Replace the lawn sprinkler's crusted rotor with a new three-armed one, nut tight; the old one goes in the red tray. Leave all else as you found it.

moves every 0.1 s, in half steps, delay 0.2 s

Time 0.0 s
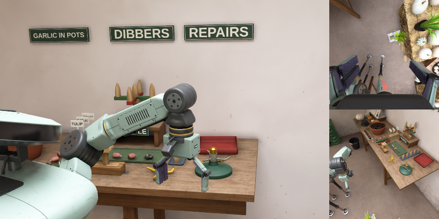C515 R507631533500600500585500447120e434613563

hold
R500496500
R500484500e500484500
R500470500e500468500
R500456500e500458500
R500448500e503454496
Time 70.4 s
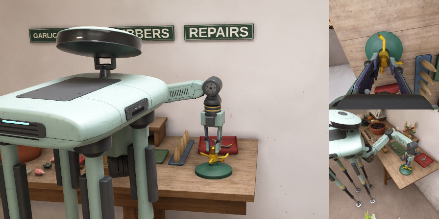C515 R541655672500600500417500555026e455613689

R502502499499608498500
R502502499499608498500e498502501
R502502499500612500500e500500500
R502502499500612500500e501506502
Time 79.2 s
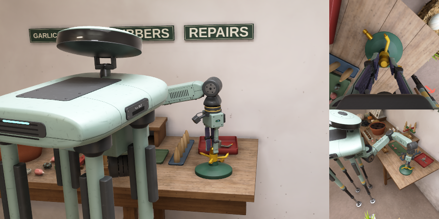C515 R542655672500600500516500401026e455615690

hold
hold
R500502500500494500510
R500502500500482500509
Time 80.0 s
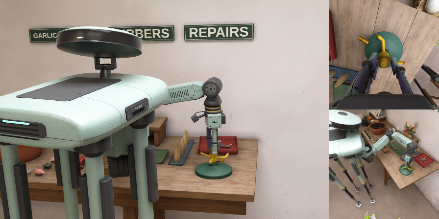C515 R542656672500600499520499402035e454613689

R500498500500390500500
R500500500500388500500e497476490
R500500500500390500500e500490496
R501500502500392500500e500500500
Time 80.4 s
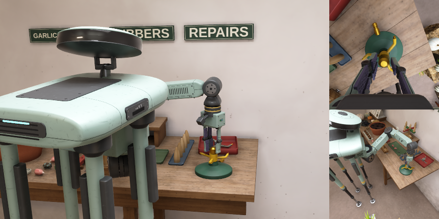C515 R542655672500600500584500445035e453605686

R500500500500390500500e500498500
R500500500500390500500e500500500
R500500500500388500500e499498498
R500500500500392500500e500502500
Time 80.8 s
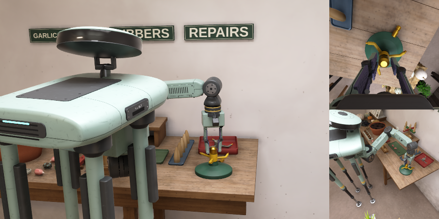C515 R542655672500600500597500525035e453604686

R500500500500392500500e497498499
R500500500500390500500e498500501
R500500500500388500500e498500501
R500500500500392500500e500508504
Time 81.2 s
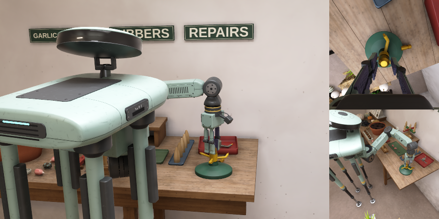C515 R542655672500600500546500589035e453604686

R500500500500390500500e499496498
R500500500500392500500e500502500
R500500500500392500500e499498498
R500500500500390500500e501504502
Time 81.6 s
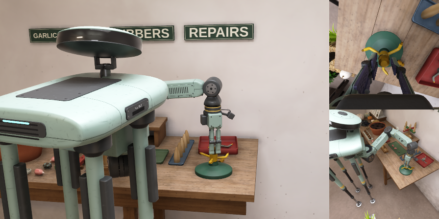C515 R542655672500600500465500594035e453604686

R500500500500390500500e499496498
R500500500500390500500e501502502
R500500500500390500500e499496498
R500500500500392500500e500502500
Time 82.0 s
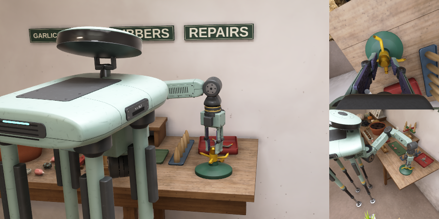C515 R542655672500600500407500537035e453604686

R500500500500390500500e499496498
R500500500500390500500e501502502
R500500500500390500500e499494498
R500500500500398500500
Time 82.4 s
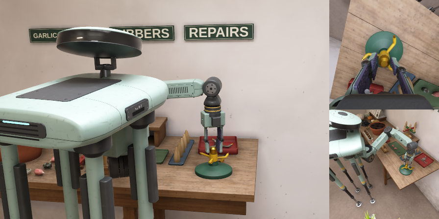C515 R542655672500600500410500457035e453604686

R500500500500438500500
R500500500500478500500
hold
R500500500
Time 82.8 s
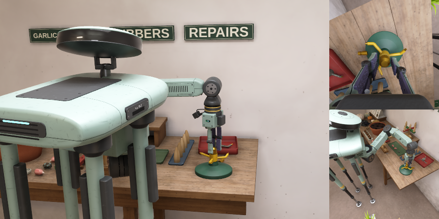C515 R542655672500600500450500414035e452600684

R499500498500502500465
R500500500500506500500
R500500500500516500500
R500500500500540500500
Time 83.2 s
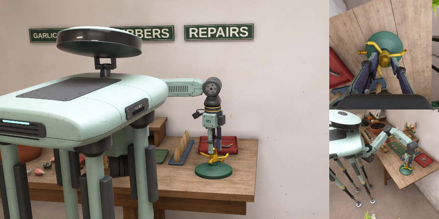C515 R541655672500600500449500414033e452600684

R500500500500568500500e507532514
R500500500500590500500
R500500500500604500500
R500502500500608500500
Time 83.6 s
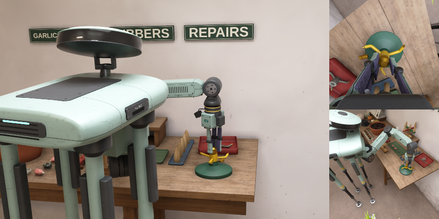C515 R541655672500600500421500439026e453606687

R500502500500610500500
R500502500500612500500e504516505
R500502500500612500500
R500502500500610500500e503504501
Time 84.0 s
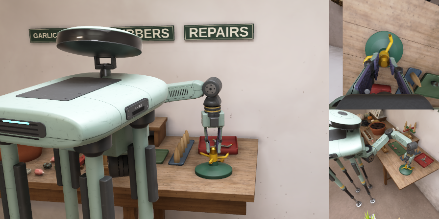C515 R541655672500600500401500516026e454612689

R500502500500610500500e502498499
R500502500500610500500e499494498
R500502500500610500500e502498499
R500502500500610500500e503506501
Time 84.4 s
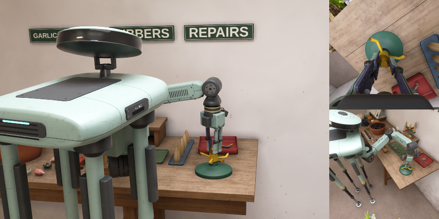C515 R541655672501600500446500584026e454613689

R500502500501610502500e502498499
R500502500500610500500
R500502500500610500500e500498500
R500502500500608500500e502496499
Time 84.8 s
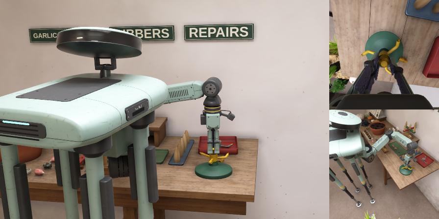C515 R541655672500600500527500596026e455614689

R500502500502610499500e498490496
R500502500502608499500e502500499
R500502500502610499500e500500500
R500502500502610499500e500500500
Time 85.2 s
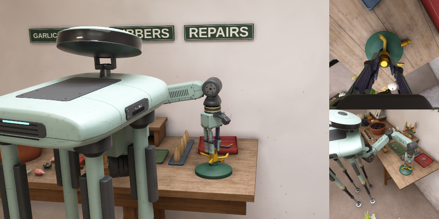C515 R541656672500600499589500545026e455613689

R500502500502610499500e501506502
R500502500500610500500e500500500
R500502500500610500500e500500500
R500502500499610498500e496494497
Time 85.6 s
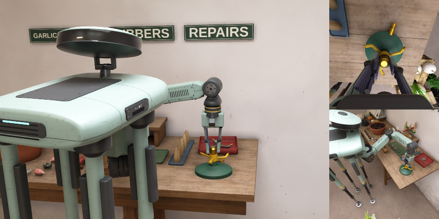C515 R542656672500600500594500465026e455613689

R500502500500612500500
R500502500500610500500
R500502500499604498500
R500502500499564498500
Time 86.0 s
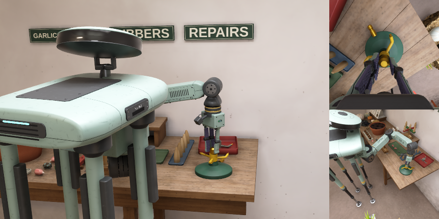C515 R541656672500600500536500407026e456616690

hold
hold
R500502500500500500500
R500502500500500500510
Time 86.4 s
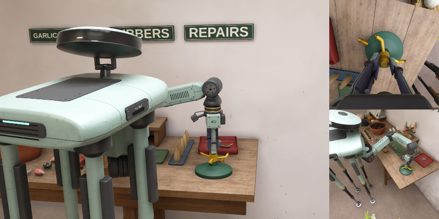C515 R541656672500600500498500400026e456618691

R501502502500494500509
R501502502500484500500
R500500500500458500500
R499498498500432500500e492472493
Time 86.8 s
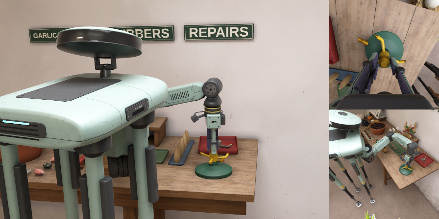C515 R542656672500600500503500400035e456618691

R500498500499412498500
R500498500499398498500
R500498500500394500500
R500498500500394500500
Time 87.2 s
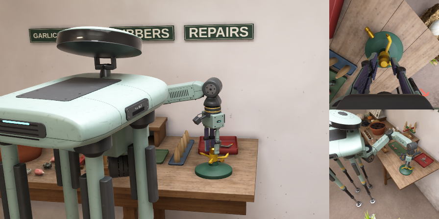C515 R541656672500600500562500422035e454612689

R500498500500390500500
R500500500500394500500e497482493
R500500500500394500500
R500500500499394498500e498502501
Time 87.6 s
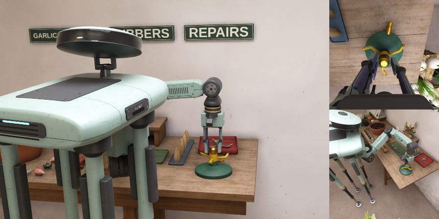C515 R542655672500600500600500492035e453605686

R500500500499392498500e498502501
R500502500500392500500e502508504
R500500500500390500500e502498499
R502500499500392500500e501504502
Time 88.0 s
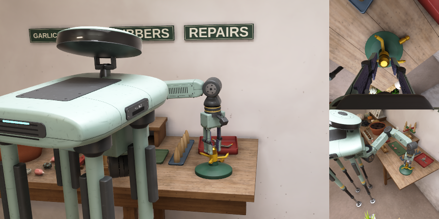C515 R541656672500600500574500567035e453605686

R500500500500392500500e499496498
R500500500500392500500e498502501
R498500501500394500500e499498498
R500500500500400500500e502508504
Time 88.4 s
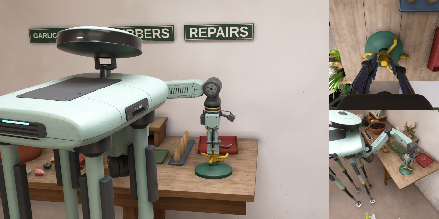C515 R542656672500600500502500600035e453604686

R500500500500438500500
Re502508504
R500500500
R500500500500500500500
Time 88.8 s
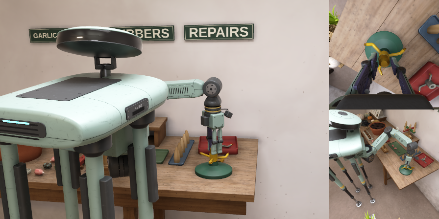C515 R542656672500600500455500589035e453606686

hold
R500500500500502500465
R500500500500506500500
R500500500500514500500
R500500500500540500500
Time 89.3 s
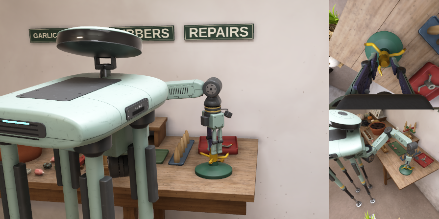C515 R542656672500600500456500590035e453606687

R500500500500568500500
R500500500500588500500
R500502500500602500500
R502502499500608500500e504514505
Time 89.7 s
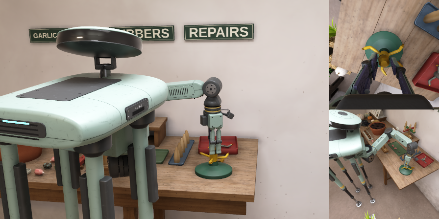C515 R541656672500600500492500600029e454611688

R500502500500610500500e503504501
R500504500500606500500e500500500
R500504500500610500500e500502500
R500504500500610500500e499496498
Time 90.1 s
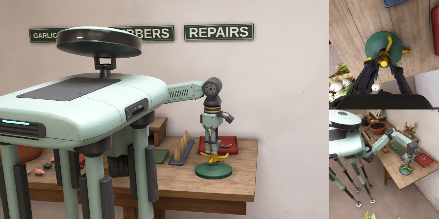C515 R541656672500600500567500574026e455613689

R500506500500606500500e502498499
R500506500500608500500e501506502
R500506500500608500500e502498499
R500506500500596500500
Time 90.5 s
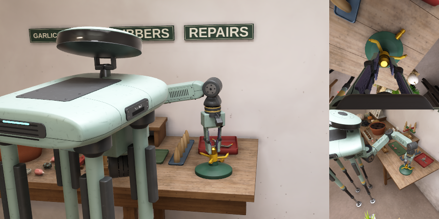C515 R542656672500600500600500502026e455613689

R500506500500582500500e502512504
R500506500500570500500e495494498
R501506502500556500500e494488496
R501506502500534500500
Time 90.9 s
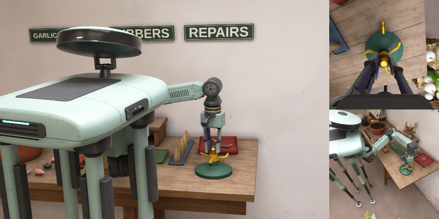C515 R541656672500600500579500438026e455613689

hold
hold
hold
R503506501501502497534
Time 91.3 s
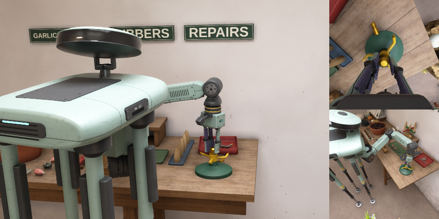C515 R541656672499600500565500424026e455612689

hold
R501504502
hold
hold
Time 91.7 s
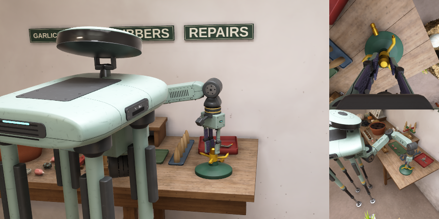C515 R542657672500600500564500423036e454613689

hold
hold
hold
R500490500
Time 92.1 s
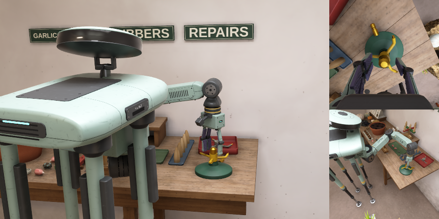C515 R542656672500600500564500423060e454613689

R500474500
R499454498
R498436496
R488426488
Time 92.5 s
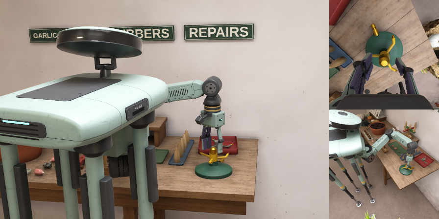C515 R541652672500600500564500423060e455610688

R474424473
R461432461
R457450456
R459466462
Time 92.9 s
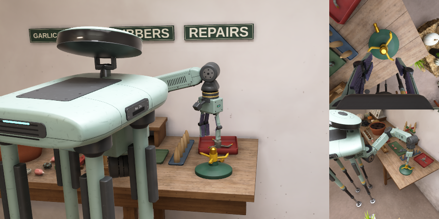C515 R537636668501600500564500423060e452603685

R468478471
R482488482
R494496492
hold
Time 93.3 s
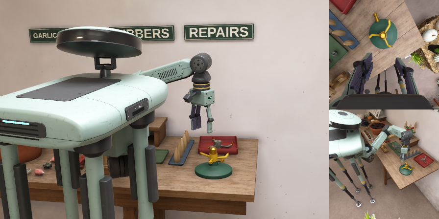C515 R530629660501600501564500423060e448600683

hold
R500500500
hold
hold
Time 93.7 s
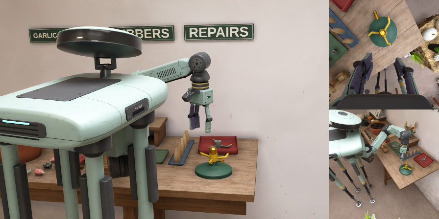C515 R529629660500600500564500423060e448600683

hold
hold
hold
hold
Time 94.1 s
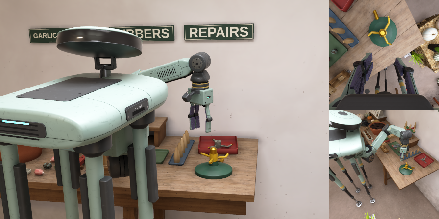C515 R529629660500600500564500423060e448600683

hold
hold
hold
hold
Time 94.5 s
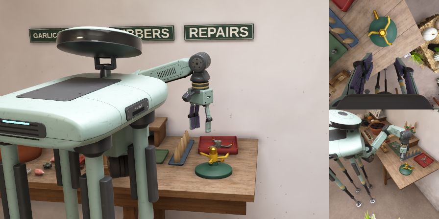C515 R529629660500600500564500423060e448600683

done
